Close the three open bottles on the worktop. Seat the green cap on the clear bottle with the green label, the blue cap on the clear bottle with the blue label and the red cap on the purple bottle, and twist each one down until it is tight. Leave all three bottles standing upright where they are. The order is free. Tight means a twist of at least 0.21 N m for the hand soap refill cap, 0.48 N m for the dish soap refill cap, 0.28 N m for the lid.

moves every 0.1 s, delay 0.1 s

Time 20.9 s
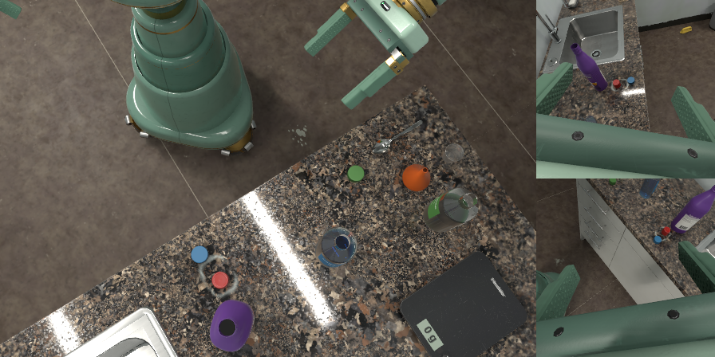C576 R399683351576560473501458409110e319702398 L518671330429547447463539584110e555702403

hold
R500501500 L500501500
R500506500e493499502 L500506500e503503504
R500512500e489501503 L500512500e504508505
R499517500e489507502 L500517500e503514504
R499521500e490512502 L500521500e502518504
R500526500e491516503 L499526500e501522504
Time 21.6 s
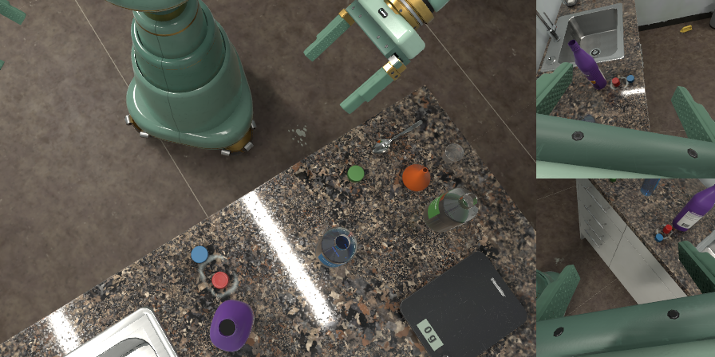C576 R399689351576560473501458409110e314705400 L518677330429547447463539584110e557708405

R500525500e493517502 L500525500e500522503
R499521500e495516500 L500520500e501519500
R499518501e495516498 L500519500e501518499
R500521500e495517498 L500521500e500521500
R500521500e496518498 L500521501e500521499
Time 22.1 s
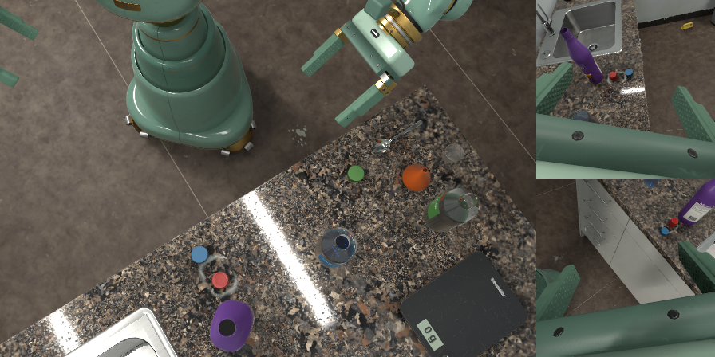C576 R398700351576560473501458409110e311712400 L518688330429547448463539585110e557717406

R500520500e496518498 L499520501e500521499
R500520500e496517498 L500520500e500520499
R500520501e496518497 L500520500501500500500e500520498
R500519501e496518496 L500519500e500520498
R500521500e496518497 L500521500e499522499
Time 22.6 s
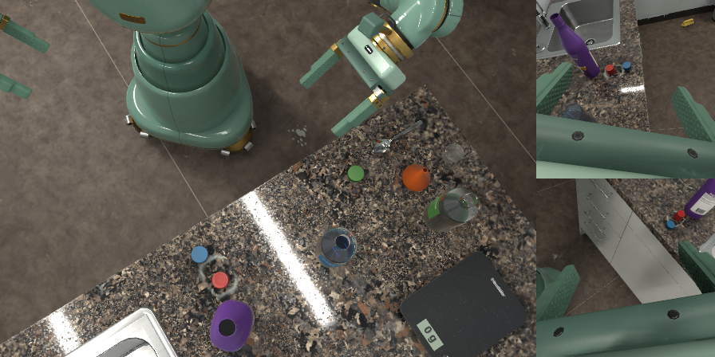C576 R399712351576560473501458409110e309722399 L518700330429547448463538585110e557729405

R500521500e496518497 L500521501e499522499
R500520501e496518497 L500520501e499522499
R500519501e496517496 L500519501e499521499
R500518500e496517496 L500518501e499521498
R500518501e495516496 L500518501e499521499
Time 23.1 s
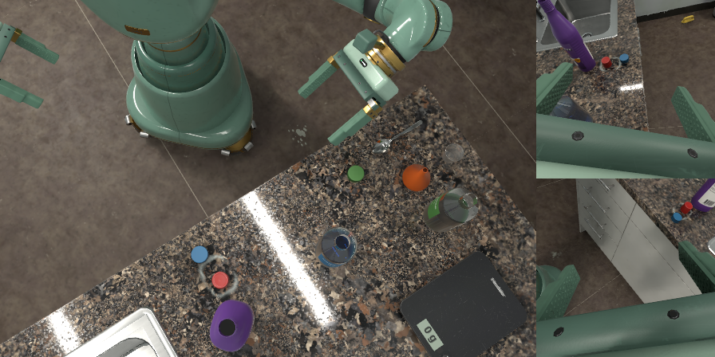C576 R399723351576560473502458409110e307732397 L518711330429547448463538585110e556741405

R500516501e495515495 L500516501e500519498
R500511501e496512494 L500511501499500500500e501515497
R500505502e497504497 L500505501
R500501502 L500501502
hold
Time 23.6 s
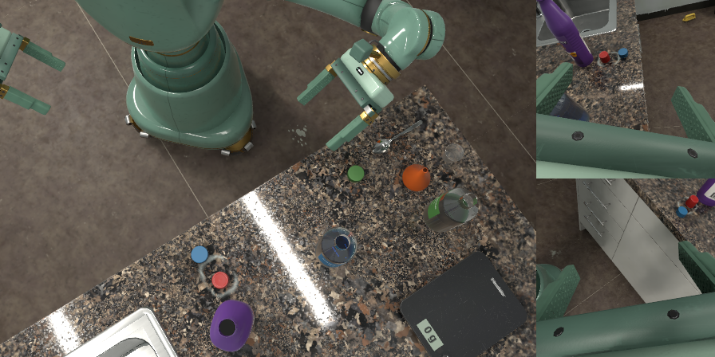C576 R399730351576560473502458409110e304738394 L518718330429547447463539584110e556750404

hold
L500501499
L500500499500500500460
L499509498503498500460
L497525496507493500467
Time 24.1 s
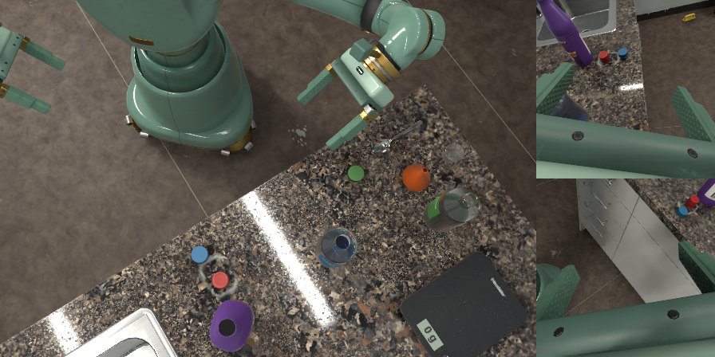C576 R399730351576560473502458409110e304738395 L518718330429547447463539584095e556749404

L491538487511488499500
L483544477513485499500
L477543468514482499500
L473538463514480500500
L470532460512480500500
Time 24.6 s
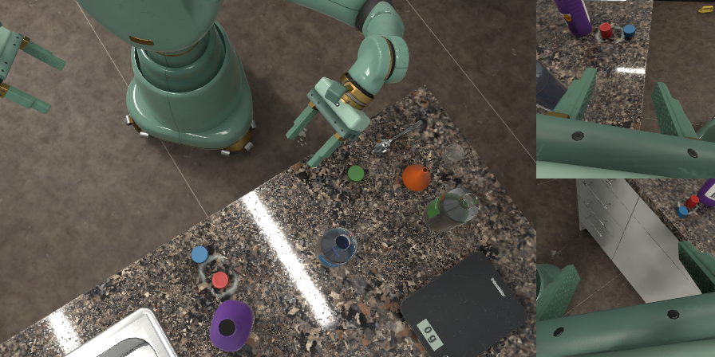C576 R399730351576560473502458409110e304738395 L512737320442558444445522580062e555753405

L469527459510480500500
L473522464508482500500
L481514474505487500500e506459481
L491507483502490500500e506447490
R500499501 L493505485501491501500e503420491
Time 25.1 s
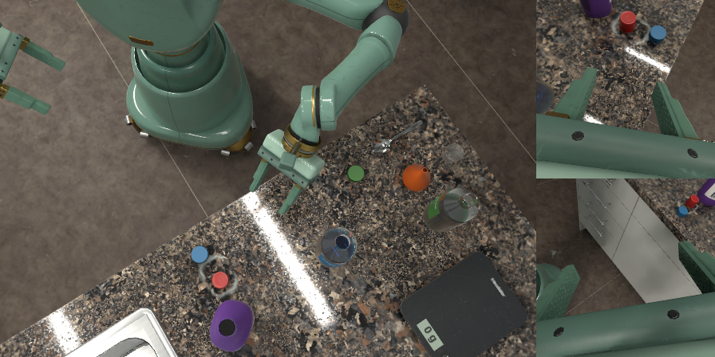C576 R398730351576560473502458409110e304738395 L497751301461570440421509561062e558736391

L490506484502492501500e493419485
L485507482503493501500
L479510473503488501500
L473514462504481501500
L465517455504478502500
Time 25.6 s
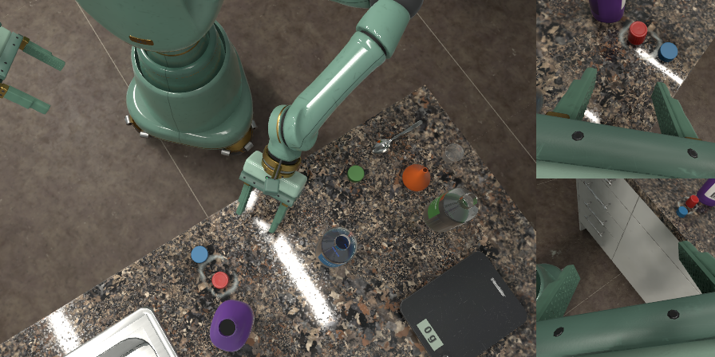C576 R399730351575560473502458409110e304738395 L490757289474573437410505542062e546694373

L463516454503478503500
L468513460501480502500
L475509469500484502500
L484504482499490501500
L493500493
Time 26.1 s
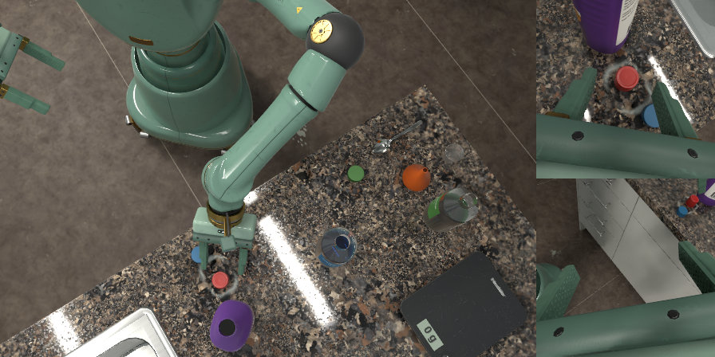C576 R398730351576560473502458409110e304738395 L475765269493576436401500510062e523691353

hold
hold
hold
hold
L500507497
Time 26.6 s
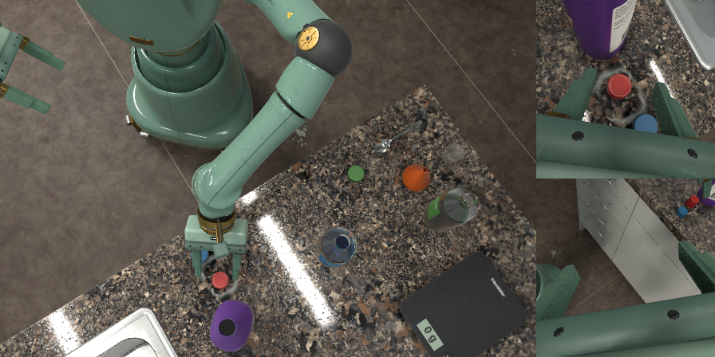C576 R398730351576560473501458409110e304738395 L474765267495576435400500507062e520691351

L501516494
L501524494
L500528495
L500526497
L500520499
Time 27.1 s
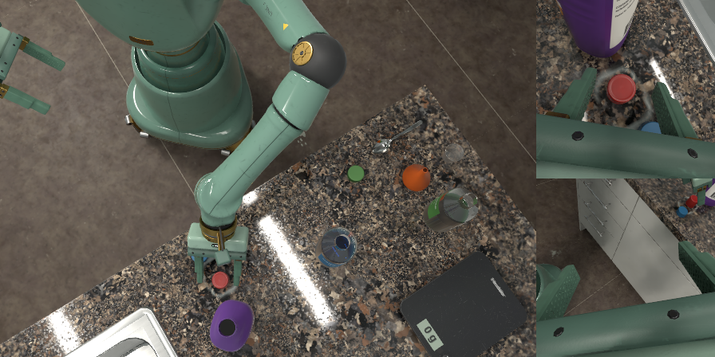C576 R398730351576560473502458409110e304738395 L474776264496576435400500507062e518698347

L500511501
L500504501
hold
hold
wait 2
L501498501
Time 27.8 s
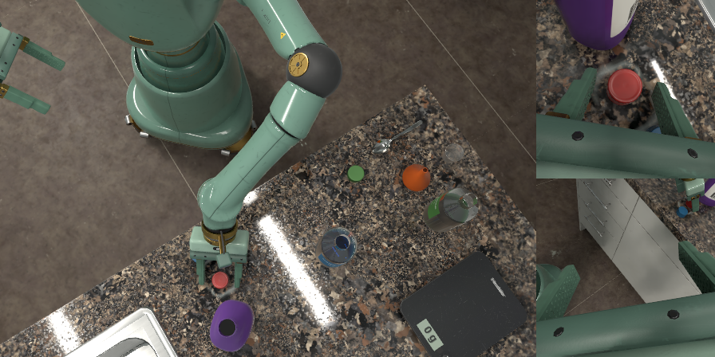C576 R398730351576560474502458409110e304738395 L474781264495575435400500507062e517700346

hold
hold
hold
L500499500500500500460
L500499500500500500460
L500499501500500500460
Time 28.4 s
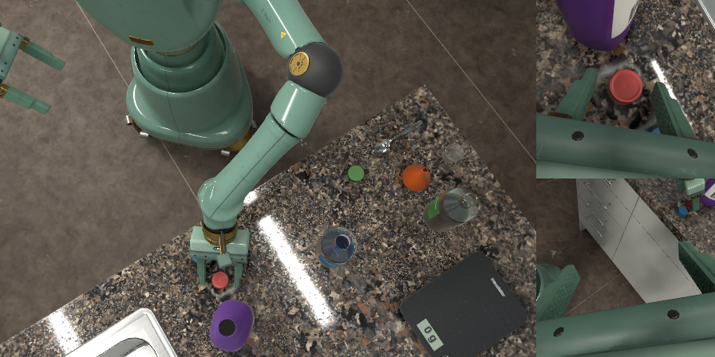C576 R398730351576560474502458409110e304738395 L474780264495576435400500507035e518700346

L500500501500500500465
hold
hold
L500491502
L501477505
L504463511
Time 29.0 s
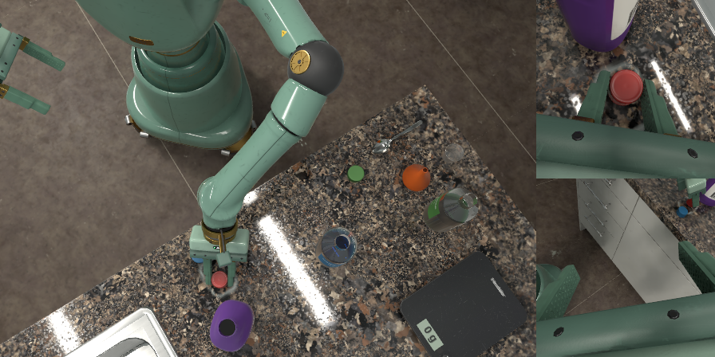C576 R398730351576560474502458409110e304738395 L474778265495575435400500507035e518699347

L507451518
L511450526
L517454534500499500500
L523462541
L527470545e540497542
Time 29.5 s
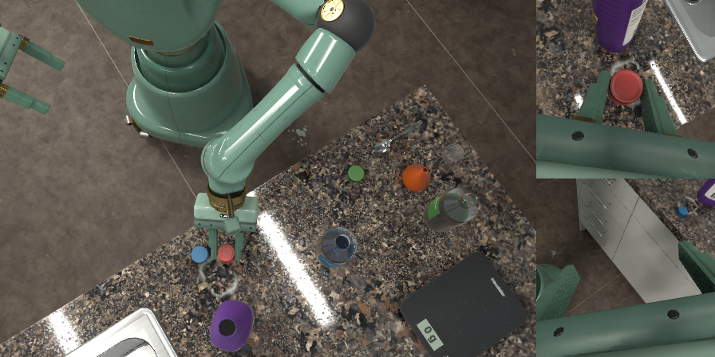C576 R398730351576560474502458409110e304738395 L480754278495575434400500507035e529686360

L530475546
L531477547
L530478547
L529481545e536541541
L527483541e531569527
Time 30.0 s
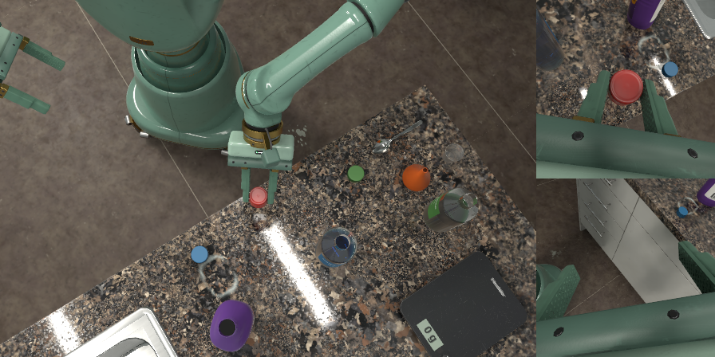C576 R398730351576560474502458409110e304738395 L495740303495575433400500507035e550691385

L522487534e517591504
L516491526e502582491
L510496516
L504500507
L502500503501499500500
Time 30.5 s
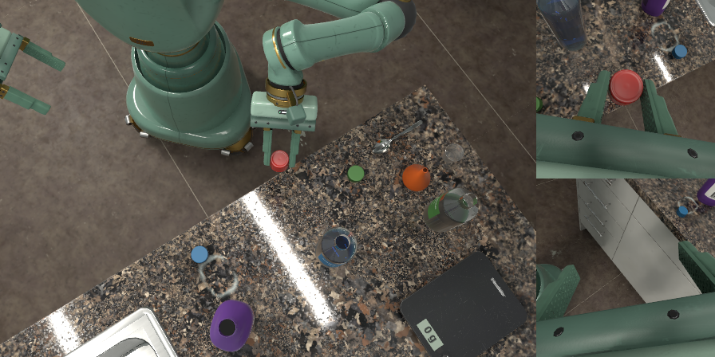C576 R398730351576560474501458409110e304738394 L504734316495575434400500507035e558729389

L501500501
L500500499500500500500
L500499499
L501500499500499500500
L502501497
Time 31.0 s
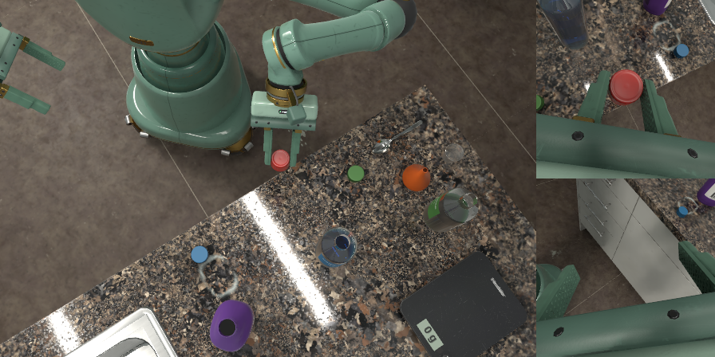C576 R398730351576560474502458409110e304738394 L504735316496575434400500506035e558728389

L502502494500498500500e499501497
L502503492500497500500e499501496
L502503492e498499496
L502504491500498500500e498501495
L501504490499497500500e497503493
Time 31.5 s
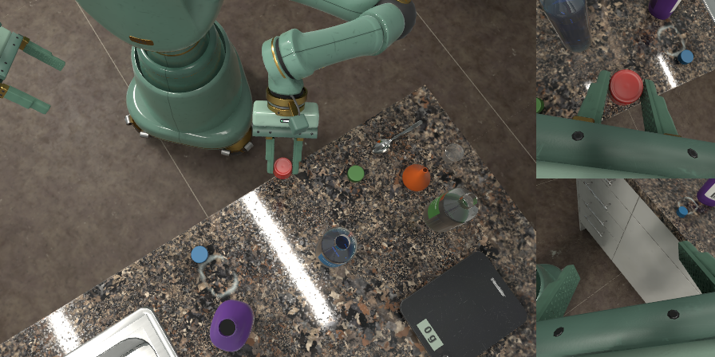C576 R398730351576560473502458409110e304738395 L505736313498576435400500503035e558728388

L500505488499497500500e496506491
L498506486500497500500e493509486
L496508482500497500500
L491509477500497500500
L485509473e483511472
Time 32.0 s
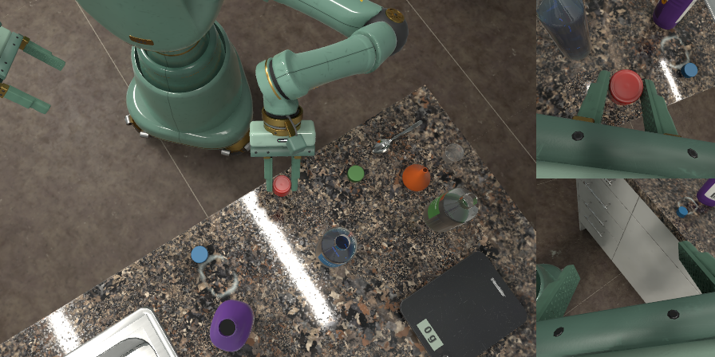C576 R399730351576560473502458409110e304738395 L504740304502576434400500497035e554731381

L478508469499499500500e480506469
L472506468499499500500e477501467
L469503470e476494468
L467498471e476487470
L462493470e472481468
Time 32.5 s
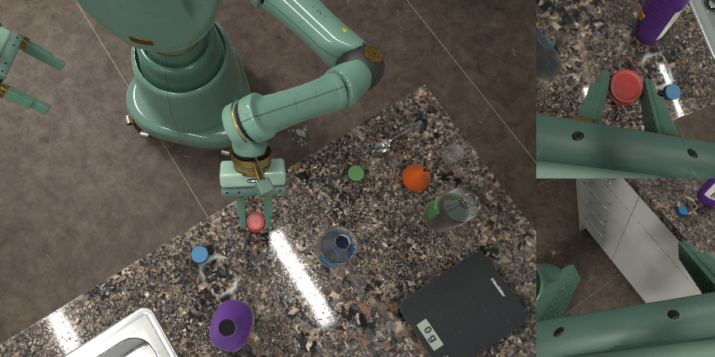C576 R399730351576560473502458409110e304738395 L489744286503576435400500495035e540732361

L459486468499498501500e465477466
L462479470499497501500e464472470
L470472474499496500500e468465477
L480468479500495500500e472462484
L488465481500493501500e475461490
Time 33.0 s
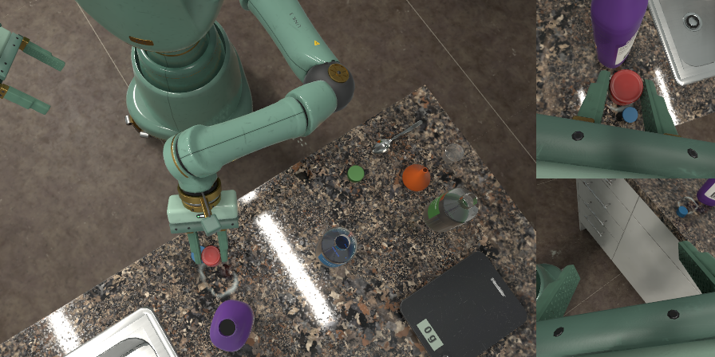C576 R398730351576560473501458409110e304738395 L473734271507575435401501490035e526719348

L495461484499492501500e478460495
L501461488499492501500e481464498
L505460490500492501500e481465502
L507463493500492500500e483469503
L508467496499493500500e486475503
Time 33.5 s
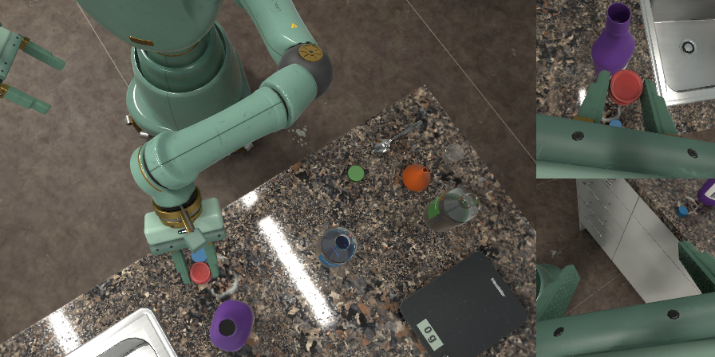C576 R398730351576560474502458409110e304738394 L473712263517576437404500473035e512696345

L508474498499494500500e489479504
L507480499500496500500
L504486500500497500500
L502492501
hold
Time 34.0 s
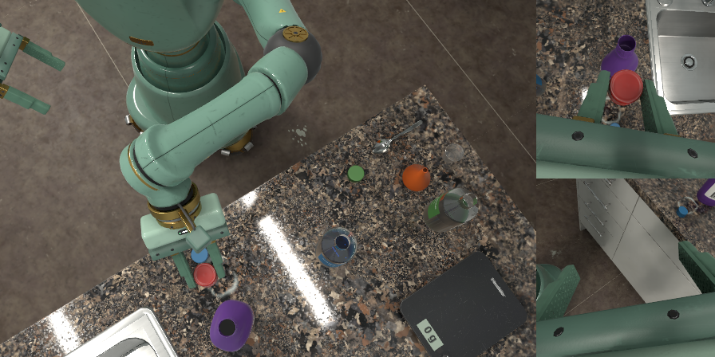C576 R398730351576560474502458409110e304738395 L476702262522575438406500466035e508688347

hold
L500500500
hold
L501500499
L503503492e496498499
L506507484e493499498
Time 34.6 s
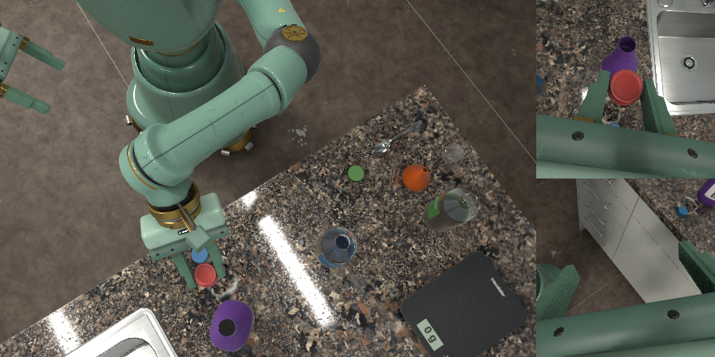C576 R398730351576560474502458409110e304738395 L476702262522575438406500466035e508689347

L509509476
L510513472
L511515470
L510516472
L508517479
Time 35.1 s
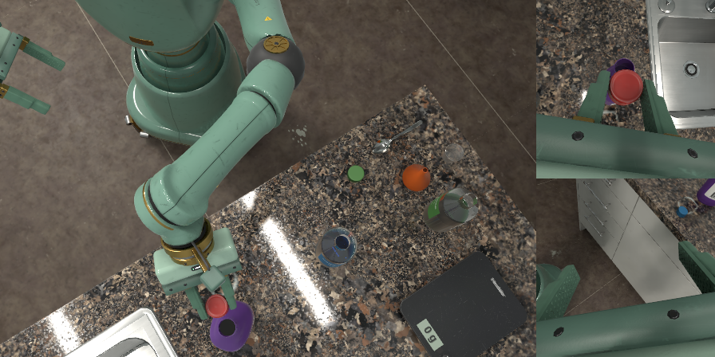C576 R398730351576560473501458409110e304738395 L481709247522576439406500466035e498693342

L505515488
L503508495
L501502499
hold
hold
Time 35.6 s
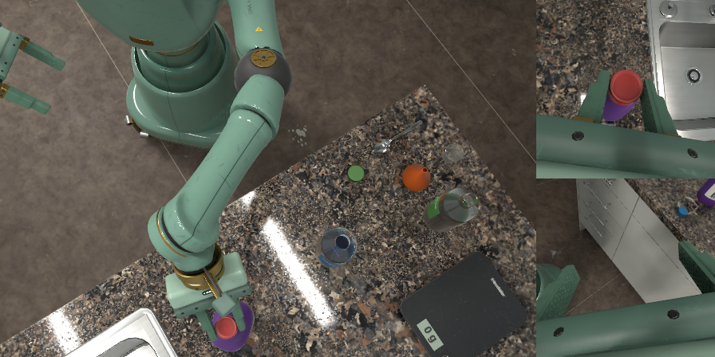C576 R398730351576560473502458409110e304738395 L483714243522575438406500466035e496696341

hold
L500501501
L499503501
L500505501
L501499500
hold
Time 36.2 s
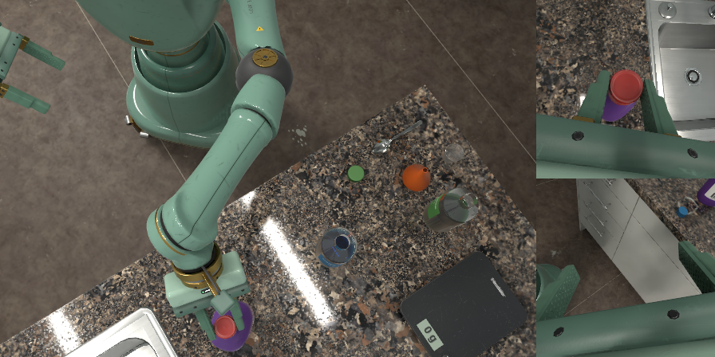C576 R398730351576560473501458409110e304738395 L483715243522575438406500466035e497696341

L499497501
hold
hold
hold
L500500501
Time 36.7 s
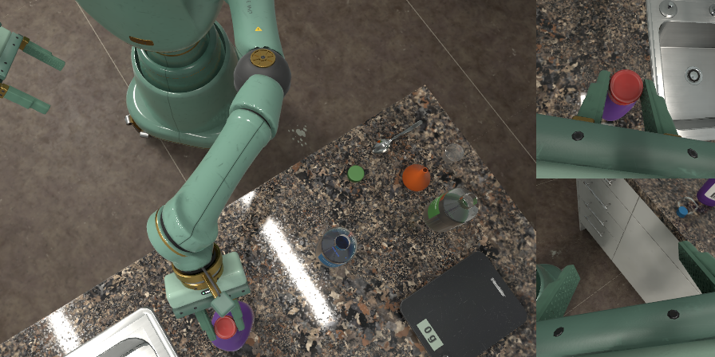C576 R399730351576560474502458409110e304738395 L483715243522575438406500466035e496696341

L500501501
L500502501
L501503500
L501503500
L500503501
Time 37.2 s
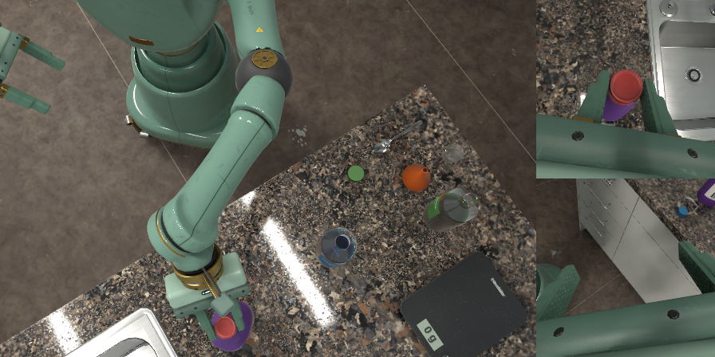C576 R398730351576560474502458409110e304738395 L483716243522575438406500466035e497696341

L500503501
L500503501
L500503501
L500503501
L500503501
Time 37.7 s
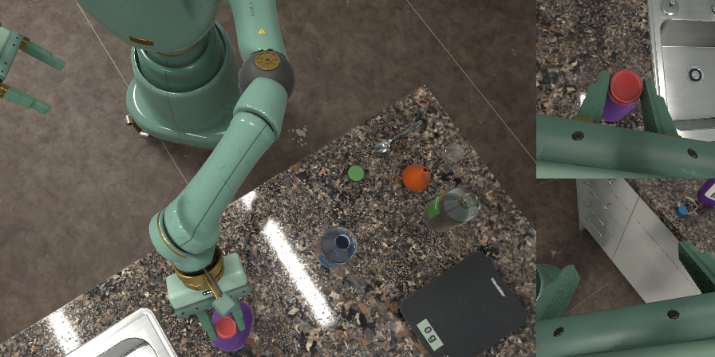C576 R398730351576560474502458409110e304738395 L483718243522575438406500466035e498697341

L500503501
L500503500
L500503500
L500503501
L500503501
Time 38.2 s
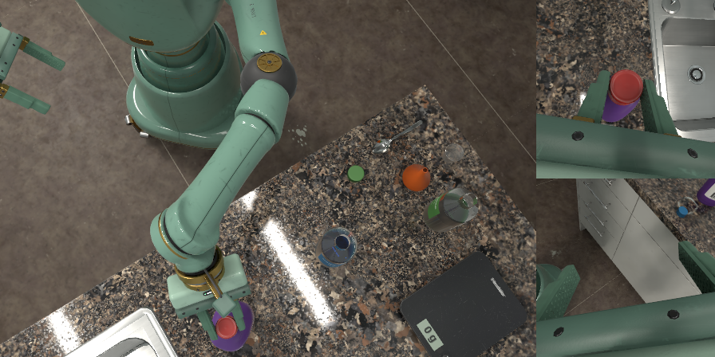C576 R398730351576560474502458409110e304738395 L483720242522575438406500466035e499698340

L501504501
L501504500
L501504499501500500500
L500503500
hold
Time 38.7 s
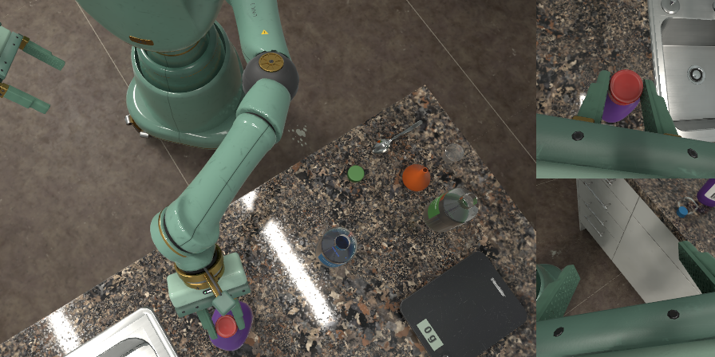C576 R398730351576560473501458409110e304738395 L483720243522575438406500467035e499698341

L502504500
L502503500
hold
L501503499
L500504499
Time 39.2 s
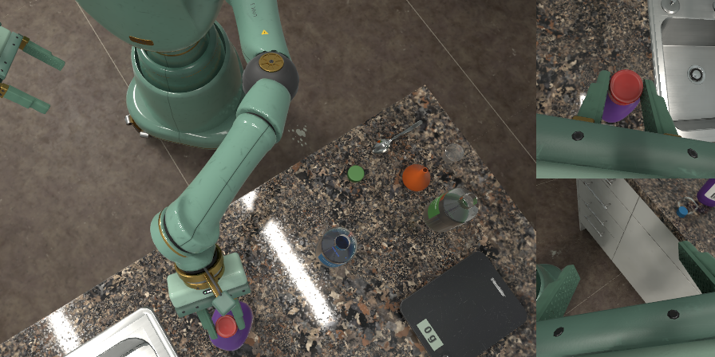C576 R398730351576560473501458409110e304738395 L483720243522575438406500467035e499698341

hold
L499503500
L500503501
L500503502
hold
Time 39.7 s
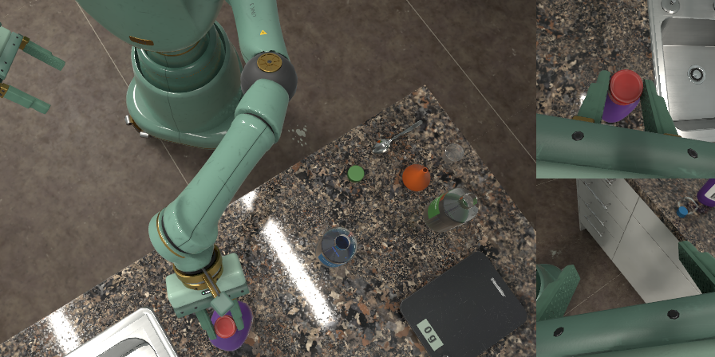C576 R398730351576560474502458409110e304738395 L482720243522575437406500467035e500698341

L501504501
L502504501
L502503501
hold
L502504500
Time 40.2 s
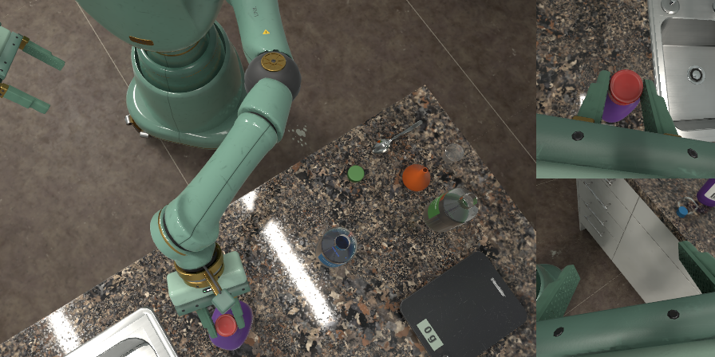C576 R398730351576560473501458409110e304738395 L483720243522575437406500467035e500698341

L502504499
hold
L501503499
L501504498
hold
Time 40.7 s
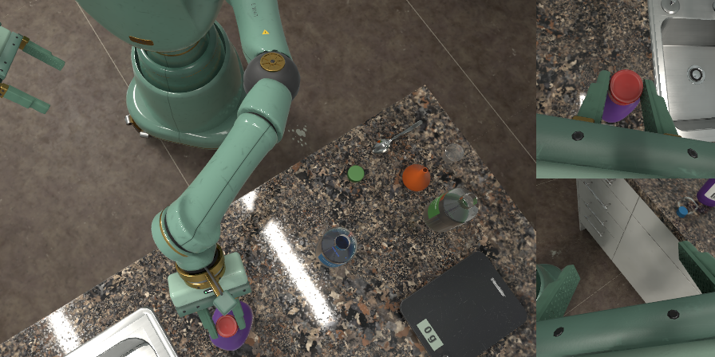C576 R398730351576560473501458409110e304738395 L483720243522575438406499467035e499698341

L501503499
L501503498
hold
L500504499
L499503499
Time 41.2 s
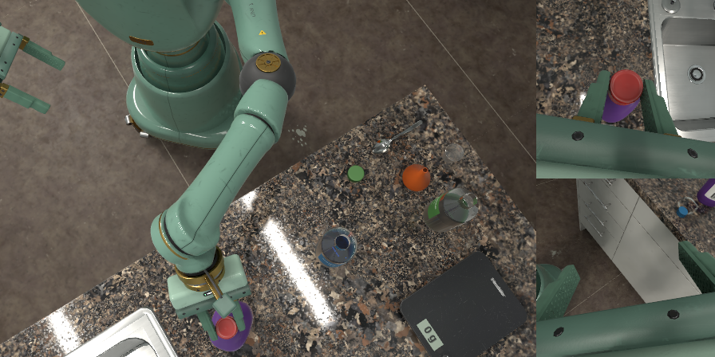C576 R398730351576560473502458409110e304738395 L483720242522575438406500467035e498698340

L499503500
L499504500
hold
L498503500
L498503501
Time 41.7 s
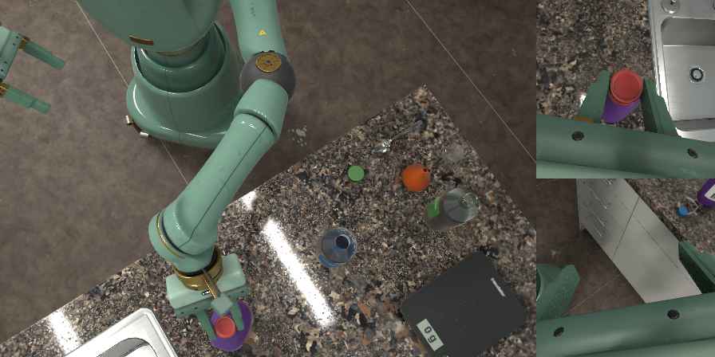C576 R398730351576560473502458409110e304738395 L482720243522575438406500467035e498698340

L499504501
L500504502
L501504502
hold
L501503501
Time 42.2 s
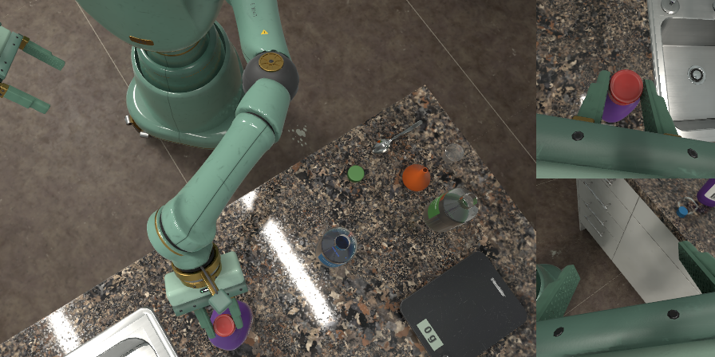C576 R398730351576560473501458409110e304738395 L482720243523574437406500467035e500698341

L501504502
hold
L501504501
L502504501
L503504501
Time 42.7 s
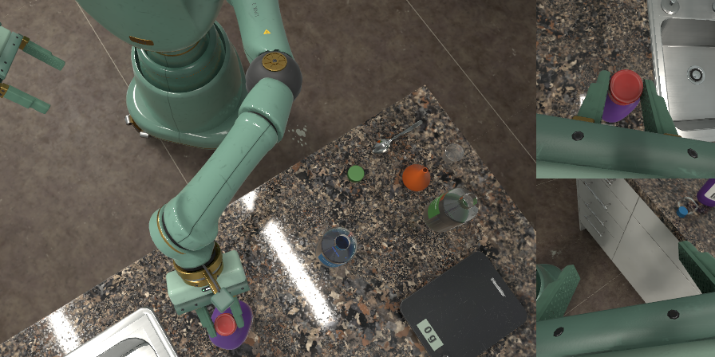C576 R398730351576560473502458409110e304738395 L482720244522574437406500467035e501698341

L503504500
L503504500
L502504500
L503504499
hold
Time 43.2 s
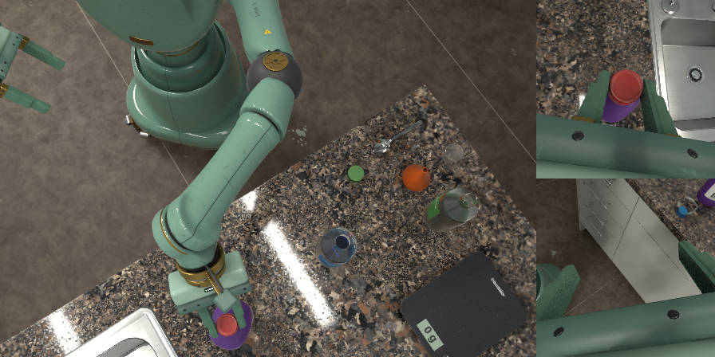C576 R398730351576560473501458409110e304738395 L483720243521575437406499467035e501698341

L502504498
hold
hold
L501504498
hold
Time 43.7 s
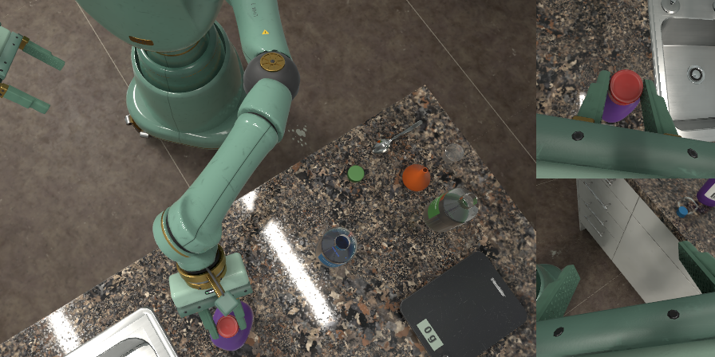C576 R398730351576560473502458409110e304738395 L483720243521575438406499467035e500698341

L501503498
L501503497
hold
L500504499
L499504499
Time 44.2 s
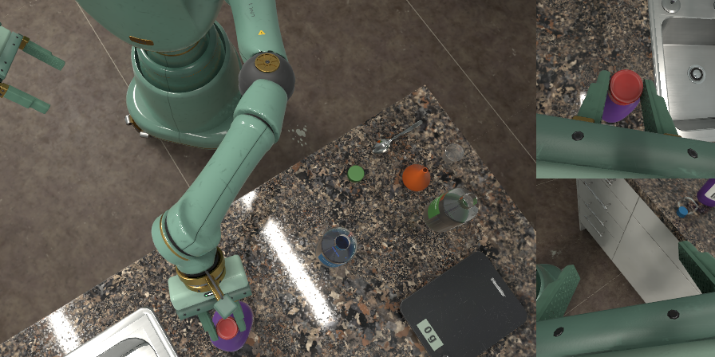C576 R398730351576560473502458409110e304738395 L483720242522576438406500467035e498698340

L499503498
L499503498
L499504499
L499504499
L498503500
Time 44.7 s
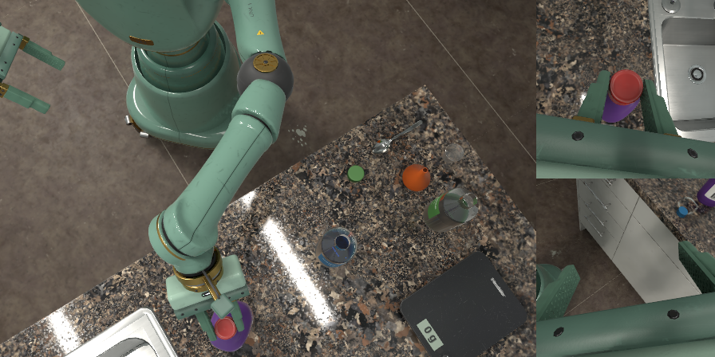C576 R398730351576560473502458409110e304738395 L482720242522575438406500467035e498698340

hold
hold
L498504500
L498504502
L499504502
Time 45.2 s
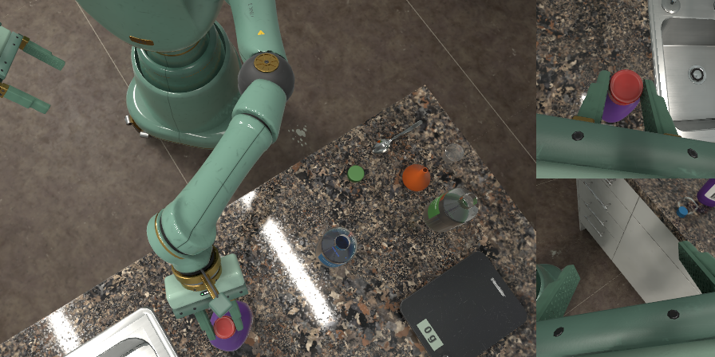C576 R398730351576560473502458409110e304738395 L482720243523575438406501466035e498698340

L500504501
L501503501
L501504501
L501504502
L501504502
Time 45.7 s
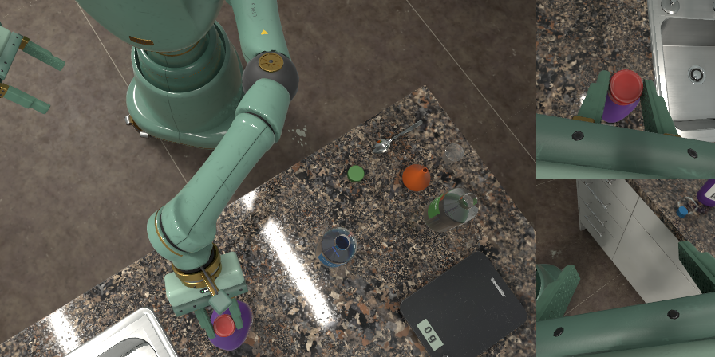C576 R398730351576560473501458409110e304738395 L482720243522575437406500467035e500698341

L501504502
L502504501
L502504501
L502504501
L502504501
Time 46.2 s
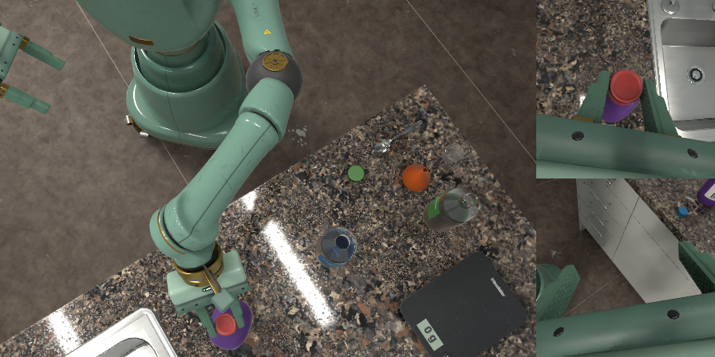C576 R398730351576560473502458409110e304738395 L483720244522574437406500467035e501698341

L503504500
L503504500
L503504500
L502504499
L502504498
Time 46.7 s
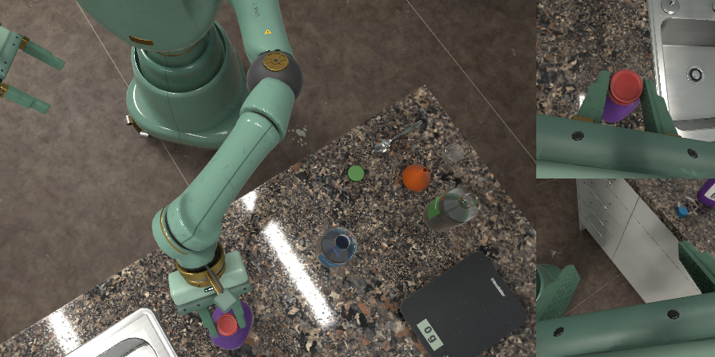C576 R398730351576560473502458409110e304738395 L483720243521575437406499467035e501698341

hold
L501504498
hold
L500504499
L500504499
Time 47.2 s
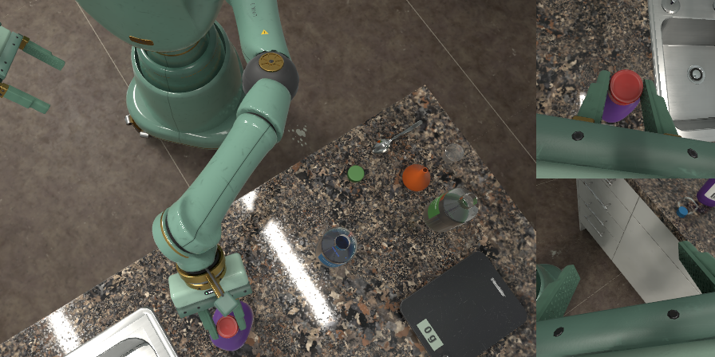C576 R398730351576560473502458409110e304738395 L483720243521575438406499467035e500698341

L499503499
L500503500
L501504501
L502504501500501500500
L501503500501502500500
